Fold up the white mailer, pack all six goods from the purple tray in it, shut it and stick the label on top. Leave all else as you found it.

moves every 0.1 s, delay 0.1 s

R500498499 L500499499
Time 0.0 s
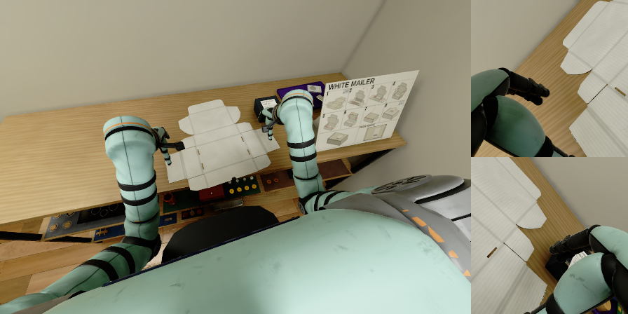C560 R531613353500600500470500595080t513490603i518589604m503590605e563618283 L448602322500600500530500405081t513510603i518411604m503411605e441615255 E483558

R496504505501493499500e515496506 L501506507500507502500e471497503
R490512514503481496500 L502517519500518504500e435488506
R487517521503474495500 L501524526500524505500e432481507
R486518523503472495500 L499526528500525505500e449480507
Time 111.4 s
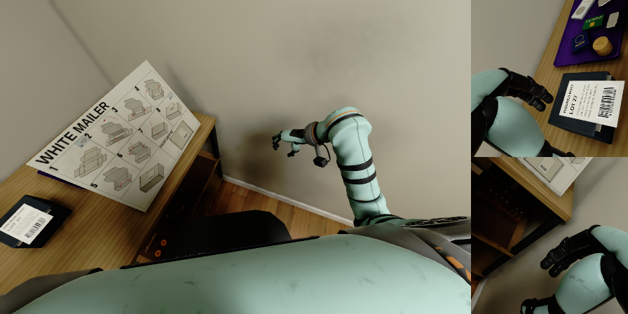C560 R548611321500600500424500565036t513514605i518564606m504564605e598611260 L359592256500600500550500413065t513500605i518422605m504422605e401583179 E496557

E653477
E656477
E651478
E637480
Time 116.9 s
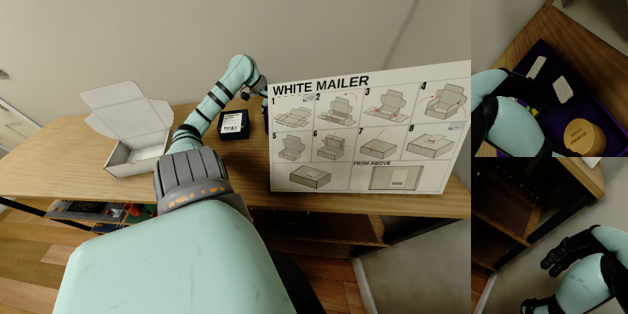C549 R581613208497600499539502592036t513514605i518564606m504564605e555582117 L522592384500600500400500504057t513495605i518426606m504425605e445578349 E569546

R500516499e502514501 L499499499e501504504
R500513499500500501500e502511501 L499500499e501503503
R500509499500500501500e502508501 Le501502502
R500504499e500505501
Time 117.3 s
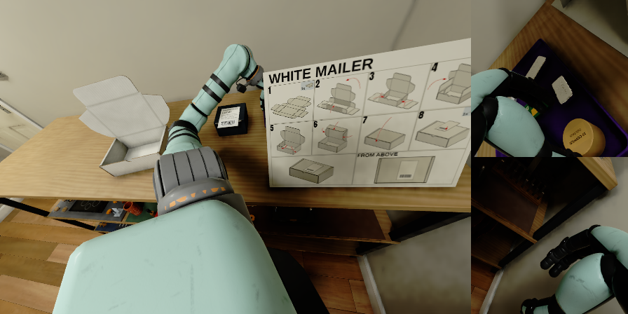C549 R578615207495600498539503592036t513514605i518564606m504564605e553583116 L519587382500600500400500504057t513495605i518426606m504425605e441574349 E569546

R499501499
hold
hold
hold
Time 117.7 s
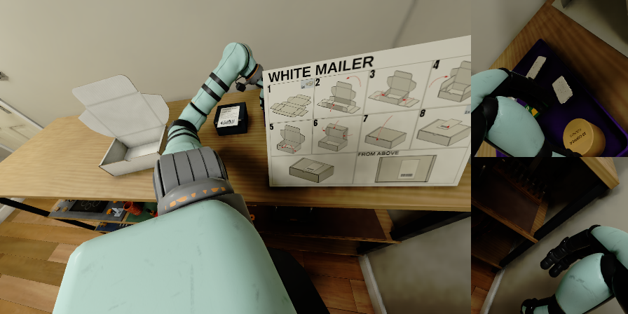C549 R578615207495600498539503592036t513514605i518564606m504564605e553583116 L518586382500600500400500504057t513495605i518426606m504425605e441574350 E569546

hold
Le494488501
Le488476502
Le487471502
Le488471501
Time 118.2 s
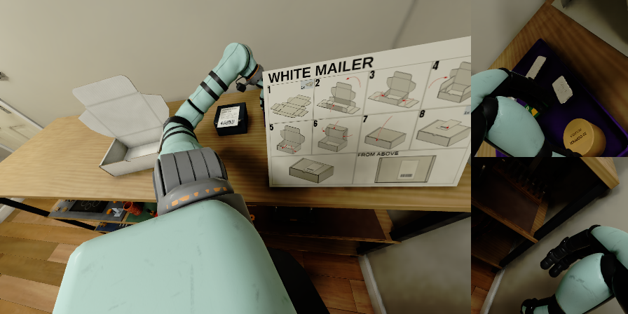C549 R578615207495600498539503592036t513514605i518564606m504564605e553584116 L519586382500600500400500504058t513495605i518426606m504425605e438569350 E569546

hold
Le499492501
hold
hold
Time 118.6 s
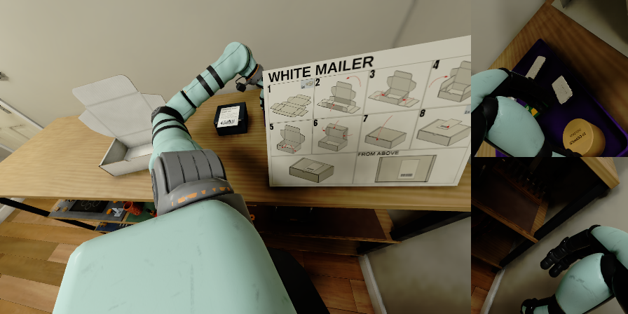C549 R578615207495600498539504592036t513514605i518564606m504564605e553583116 L518586382500600500400500504058t513495605i518426606m504425605e435560350 E569546

hold
L499507499
L498516498
L498516498
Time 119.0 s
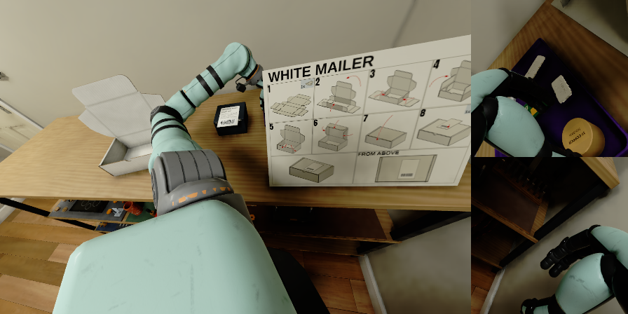C549 R578615207495600498539504592036t513514605i518564606m504564605e553583116 L518588382500600500400500504058t513495605i518426606m504425605e434561350 E569546

L499513499
L499511499
L499511499
L500506499
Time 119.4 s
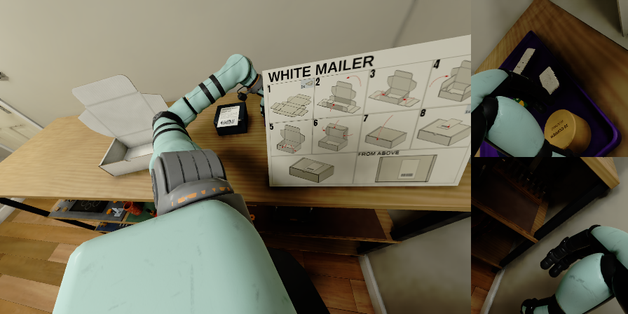C549 R578615207495600498539504592036t513514605i518564606m504564605e553583116 L518595382500600500400500504058t513495605i518426606m504425605e434565348 E569546

hold
hold
hold
L499498499t500497500i500504500m500505500
hold
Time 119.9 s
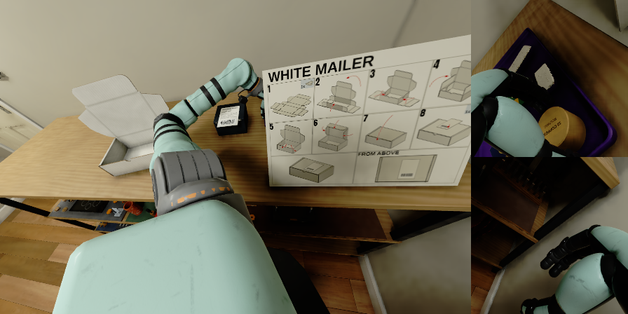C549 R578615207495600498539504592036t513514605i518564606m504564605e553583116 L518597382500600500400500504057t513495605i518426606m504425605e434566348 E569546

Li500504500m500505500
Lt500497500i500504500m500505500
Li500504500m500505500
Lt500497500i500504500m500505500
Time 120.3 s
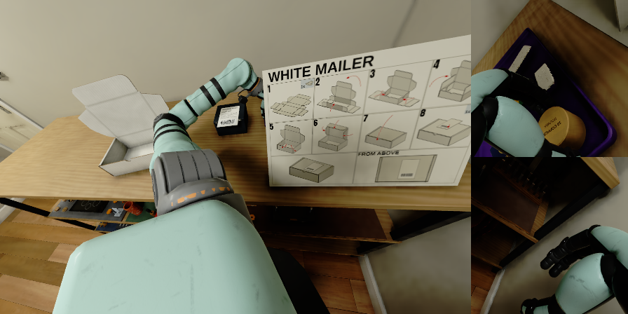C549 R578615207495600498539504592036t513514605i518564606m504564605e553583116 L518597382500600500400500504048t513492605i518431606m504432605e434566348 E569546

Lt500497500i500505500m500505500
Lt500496500i500505500m500505500
Lt500496500i500506500m500505500
Lt500496500i500506500m500501500
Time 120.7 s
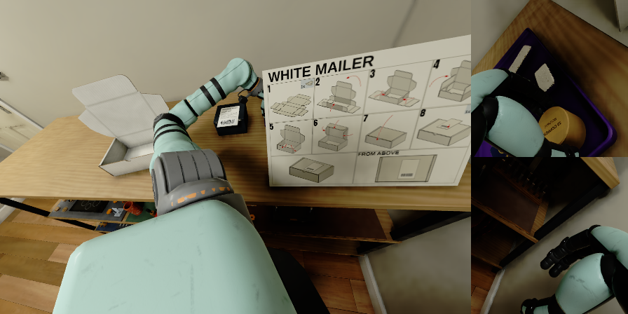C549 R578615207495600498539504592036t513514605i518564606m504564605e553583116 L518597382500600500400500504039t513488605i518437606m504437606e434566348 E569546

Lt500495500i500506500
Lt500495499i500504499m500503499
Lt501484497i500510497m500507498
Lt501480495i499513496m500508497
L499493499t501481496m500507498
L499484499t501480495i499514496m500508498
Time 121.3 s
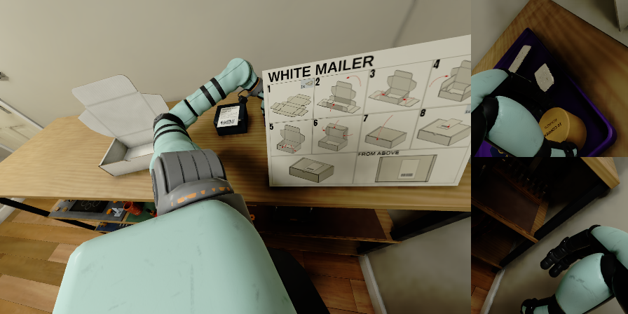C549 R578615207495600498539504592036t513514605i518564606m504564605e553583116 L518596382500600500400500504033t513485604i518440605m503439605e434566348 E569546

L497471498t502478495i500515496
L494459497500499501500t502475494i500517496m500509498
L486451496500497501500t502473492i499518495m501510497
L476446494500495500500t502472492
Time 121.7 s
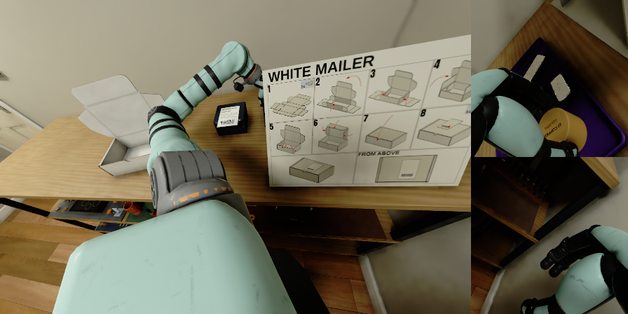C549 R578615207495600498539504592036t513514605i518564606m504564605e553583116 L516583382499600500400499503033t513486605i518440605m503440605e433560349 E569546

L469444493500493500500i499518494
L466445493500493500500
L464452493500492500500
L461462492499490501500
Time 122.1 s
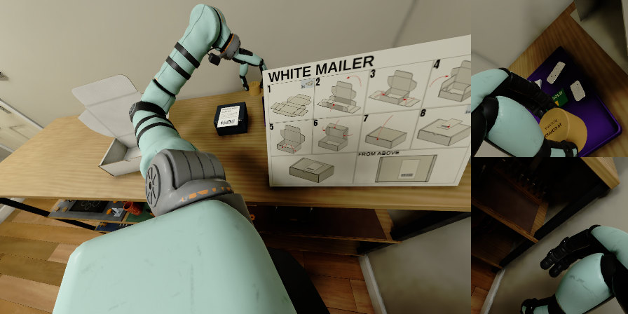C549 R578615207495600498539504592036t513514605i518564606m504564605e553583116 L502560379500600501400500493033t513485605i518441605m504440605e427552346 E569546

L456473491499489501500
L452484491500487500500
L447495491500486500500
L443506491500484501500e471516464
